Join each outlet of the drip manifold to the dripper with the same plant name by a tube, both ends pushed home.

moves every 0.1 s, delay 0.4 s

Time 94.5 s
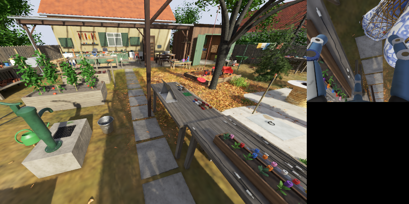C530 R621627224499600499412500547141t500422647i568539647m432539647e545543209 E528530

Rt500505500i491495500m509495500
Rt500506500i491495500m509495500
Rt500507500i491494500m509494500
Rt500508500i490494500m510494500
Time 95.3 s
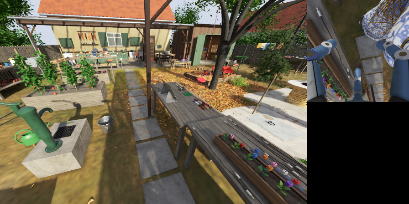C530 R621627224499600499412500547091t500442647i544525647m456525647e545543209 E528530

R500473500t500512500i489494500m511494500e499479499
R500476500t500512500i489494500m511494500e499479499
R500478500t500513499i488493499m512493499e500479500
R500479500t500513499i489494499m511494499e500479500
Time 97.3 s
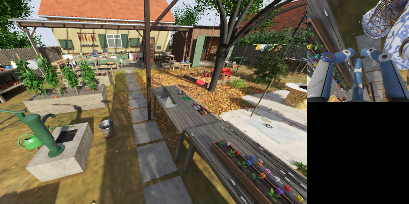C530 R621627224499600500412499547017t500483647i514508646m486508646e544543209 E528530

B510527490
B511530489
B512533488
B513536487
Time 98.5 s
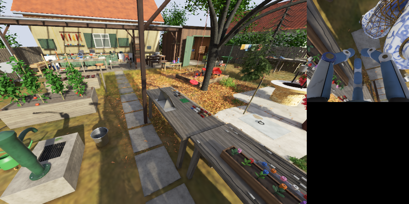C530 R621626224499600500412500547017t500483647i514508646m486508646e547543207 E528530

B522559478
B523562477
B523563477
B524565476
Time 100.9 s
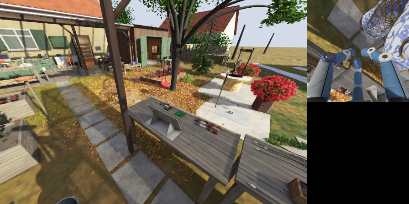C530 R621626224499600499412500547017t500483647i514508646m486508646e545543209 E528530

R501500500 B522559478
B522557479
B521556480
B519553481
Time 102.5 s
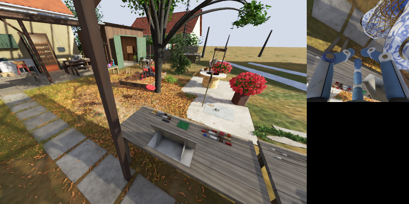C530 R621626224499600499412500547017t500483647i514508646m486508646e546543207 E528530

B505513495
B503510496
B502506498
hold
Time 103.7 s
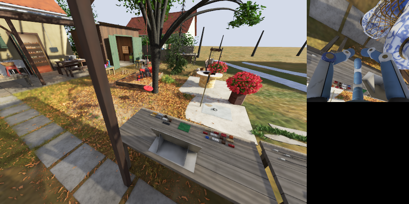C530 R621626224499600499412500547017t500483647i514508646m486508646e545543209 E528530

B501508500
B501512500
B501516500
B501520499
B502523499
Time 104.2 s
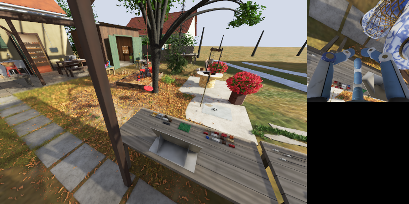C530 R621627224499600500412500547017t500483647i514508646m486508646e544543209 E528530

B502527500
B502530500
B502533499
B503536499
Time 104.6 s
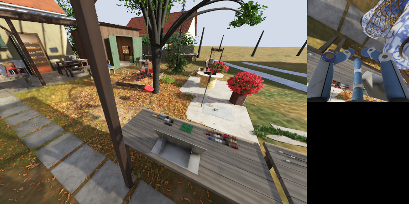C530 R621627224499600500412500547017t500483647i514508646m486508646e546543208 E528530

B503539500
B503542500
B503545499
B503547499
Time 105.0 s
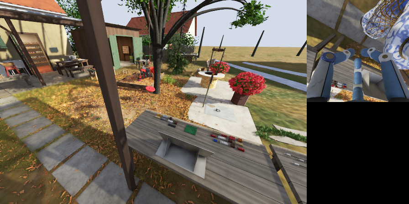C530 R621626224499600500412500547017t500483647i514508646m486508646e545543209 E528530

B503549499
B504551499
B504553499
B504555499
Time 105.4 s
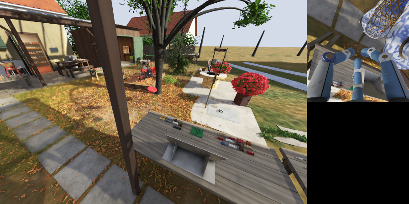C530 R621627224499600500412500547017t500483647i514508646m486508646e545543209 E528530

B504556499
B504557499
B504558499
B504558499
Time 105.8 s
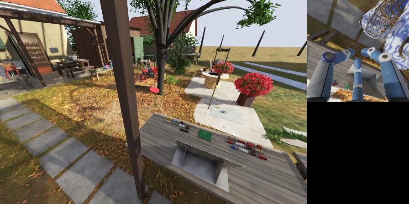C530 R621626224499600499412500547017t500483647i514508646m486508646e547543207 E528530

B504559499
B504559499
B504560499
B504559499
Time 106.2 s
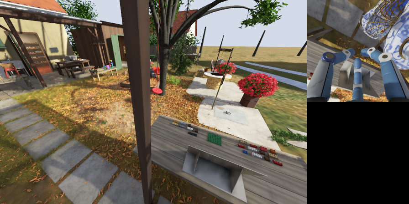C530 R621626224499600499412500547017t500483647i514508646m486508646e547543207 E528530

B504558499
B504557499
B504557499
B504555500
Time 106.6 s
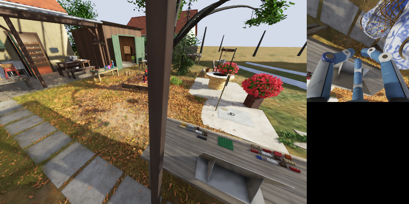C530 R621626224499600499412500547017t500483647i514508646m486508646e547543207 E528530

B504555500
B504552499
B503550499
B503548499
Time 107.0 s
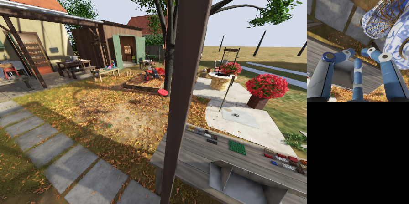C530 R621626224499600499412500547017t500483647i514508646m486508646e547543207 E528530

B503546499
B503544499
B503541499
B503538499
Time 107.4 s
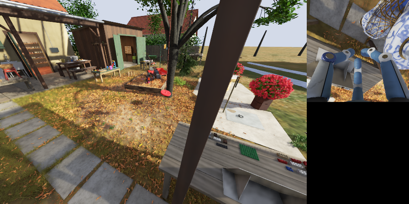C530 R621627224499600499412500547017t500483647i514508646m486508646e547543207 E528530

B503535500
B502532500
B502529500
B502525499
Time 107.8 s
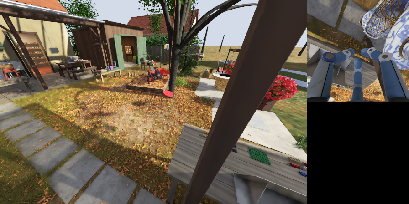C530 R621626224499600499412500547017t500483647i514508646m486508646e547543208 E528530

B501522499
B501518500
B501515500
B501511500
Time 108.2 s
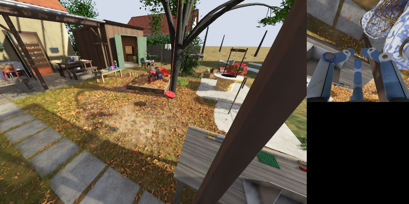C530 R621626224499600499412500547017t500483647i514508646m486508646e546543208 E528530

B500507500
hold
B500502499
B501503497
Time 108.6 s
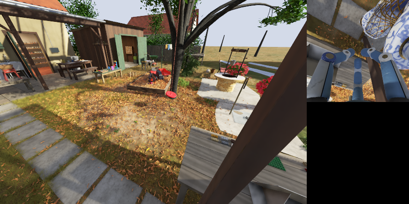C530 R621626224499600499412500547017t500483647i514508646m486508646e545543208 E528530

B500506495
B500508494
B500511492
B500513489
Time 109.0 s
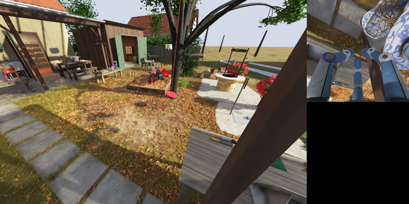C530 R621627224499600500412500547017t500483647i514508646m486508646e545543209 E528530

B500516486
B500519484
B501522483
B501524481
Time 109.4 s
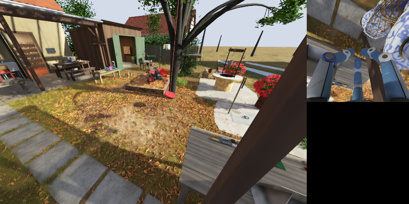C530 R621627224499600500412500547017t500483647i514508646m486508646e545543209 E528530

B501526479
B500528477
B500531475
B501533473
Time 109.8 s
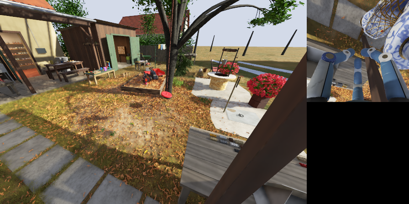C530 R621626224499600500412500547017t500483647i514508646m486508646e546543208 E528530

B501535471
B501537470
B501539468
B501541467
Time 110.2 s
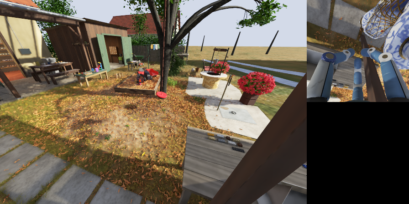C530 R621627224499600500412500547017t500483647i514508646m486508646e545543209 E528530

B501543465
B502545463
B502547462
B502549461
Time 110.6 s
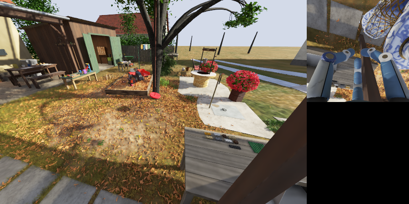C530 R621626224499600500412500547017t500483647i514508646m486508646e547543208 E528530

B502550460
B502551459
B502552457
B502553457
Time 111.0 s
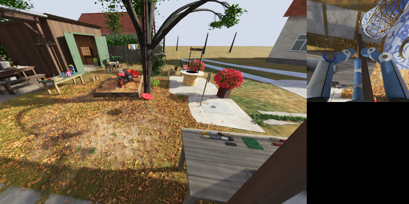C530 R621627224499600500412500547017t500483647i514508646m486508646e547543207 E528530

B502554456
B502555455
B502556454
B502556455
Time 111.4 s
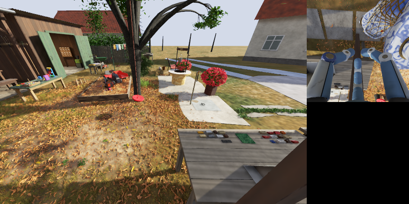C530 R621626224499600500412500547017t500483647i514508646m486508646e548543207 E528530

B503557454
B503558453
B502557453
B502557453
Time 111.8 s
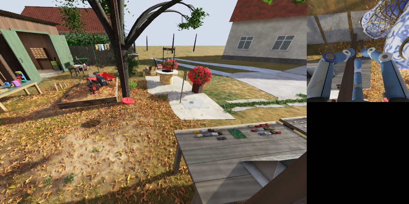C530 R621626224499600500412500547017t500483647i514508646m486508646e548543207 E528530

B503558453
B503558454
B502558453
B502557453
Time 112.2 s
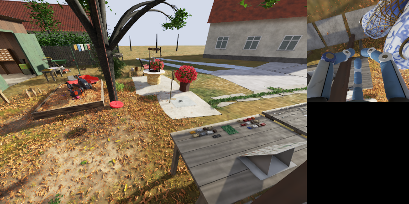C530 R621626224499600500412500547017t500483647i514508646m486508646e548543207 E528530

B502557454
B503556454
B503555455
B502554456
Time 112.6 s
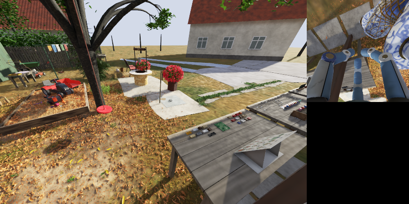C530 R621626224499600500412500547017t500483647i514508646m486508646e548543207 E528530

B502554456
B502553457
B502552458
B502550459
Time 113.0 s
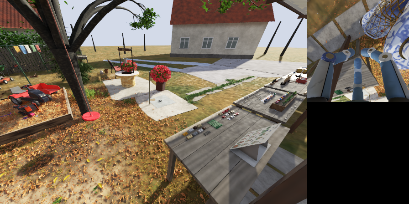C530 R621627224499600500412500547017t500483647i514508646m486508646e547543207 E528530

B502549460
B501547462
B501546463
B501544464
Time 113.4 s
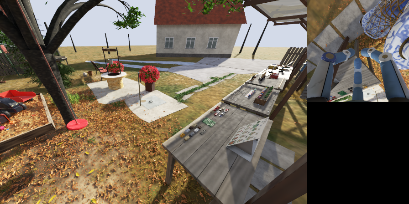C530 R621626224499600500412500547017t500483647i514508646m486508646e547543207 E528530

B502543466
B502541467
B501538469
B501536470
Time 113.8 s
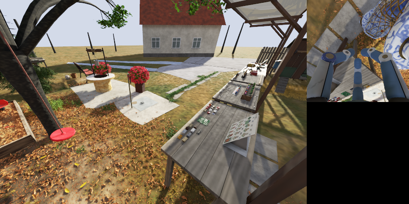C530 R621626224499600500412500547017t500483647i514508646m486508646e545543209 E528530

B501534472
B501532474
B500530476
B500527478
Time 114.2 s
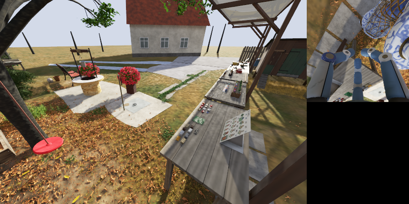C530 R621626224499600499412500547017t500483647i514508646m486508646e547543208 E528530

B500525480
B501523482
B501520484
B500517485
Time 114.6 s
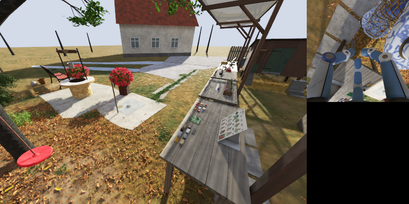C530 R621626224499600499412500547017t500483647i514508646m486508646e546543208 E528530

B500515488
B500512490
B500510492
B500507494
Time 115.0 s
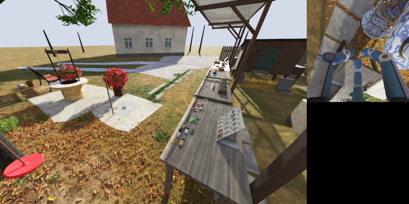C530 R621626224499600499412500547017t500483647i514508646m486508646e546543208 E528530

B500504497
hold
hold
hold
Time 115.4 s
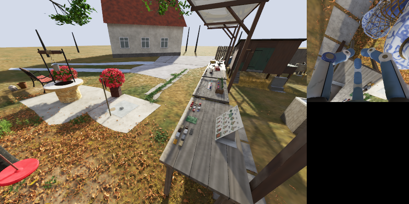C530 R621626224499600499412500547017t500483647i514508646m486508646e545543208 E528530

hold
B500503498
B501513491
B502525482
B504536474
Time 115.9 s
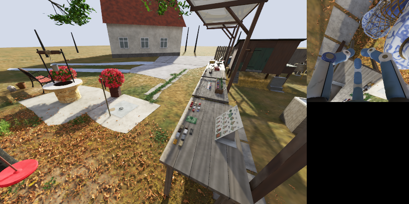C530 R621626224499600499412500547017t500483647i514508646m486508646e545543209 E528530

B504540471
B504539472
B503533476
B502523483
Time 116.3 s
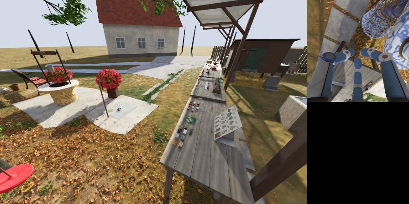C530 R621627224499600500412499547017t500483647i514508646m486508646e546543208 E528530

B501510493
B501502499
B500500500
B500502498
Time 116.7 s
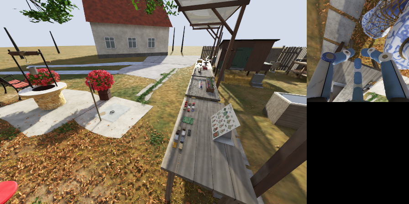C530 R621626224499600499412500547017t500483647i514508646m486508646e546543208 E528530

B500504497
B500505497
B500505497
B501505496
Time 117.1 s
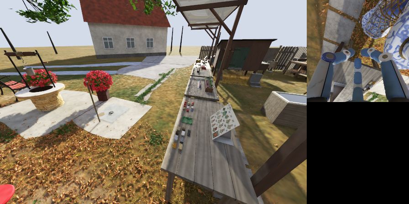C530 R621627224499600500412500547017t500483647i514508646m486508646e544543209 E528530

B501506495
B501507495
B500508494
B500509494
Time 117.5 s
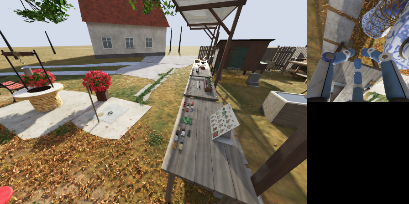C530 R621626224499600499412500547017t500483647i514508646m486508646e545543209 E528530

B501510493
B501510493
B501510493
B501510493
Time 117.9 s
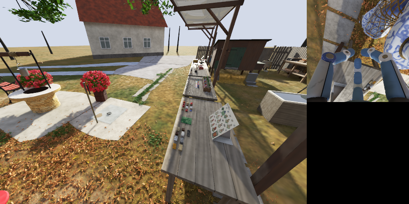C530 R621626224499600499412500547017t500483647i514508646m486508646e545543208 E528530

B501510492
B501511492
B501511492
B501511492
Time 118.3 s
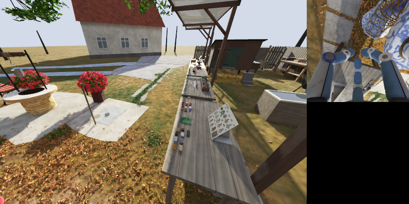C530 R621626224499600500412500547017t500483647i514508646m486508646e545543208 E528530

B501511492
B501510493
B500510493
B500510493
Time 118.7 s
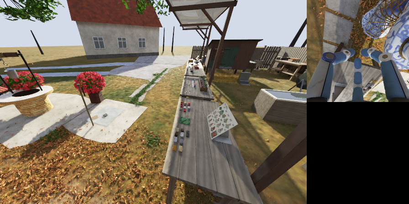C530 R621626224499600499412500547017t500483647i514508646m486508646e545543208 E528530

B501510493
B501509493
B501508494
B501508495
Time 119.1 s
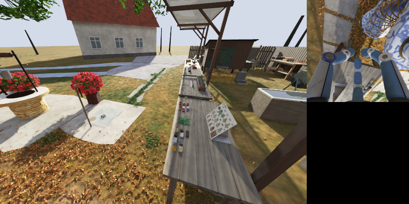C530 R621627224499600499412500547017t500483647i514508646m486508646e545543208 E528530

B501507495
B500506495
B500506496
B500505497
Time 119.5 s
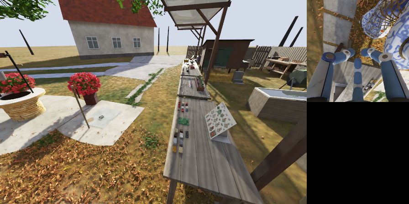C530 R621626224499600500412500547017t500483647i514508646m486508646e545543209 E528530

B500504497
B500503497
hold
B501501499
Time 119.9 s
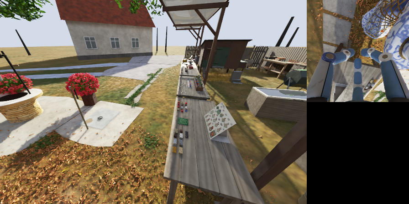C530 R621627224499600500412500547017t500483647i514508646m486508646e545543209 E528530

hold
hold
hold
hold
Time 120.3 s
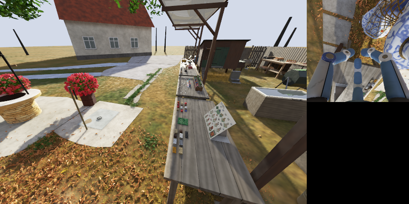C530 R621626224499600499412500547017t500483647i514508646m486508646e545543209 E528530

hold
hold
hold
hold
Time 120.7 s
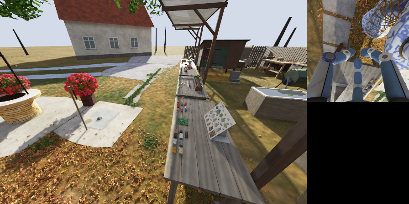C530 R621626224499600499412500547017t500483647i514508646m486508646e545543209 E528530

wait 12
E499500
E484509
E456524
E426540
E407550
E409548
E432536
hold
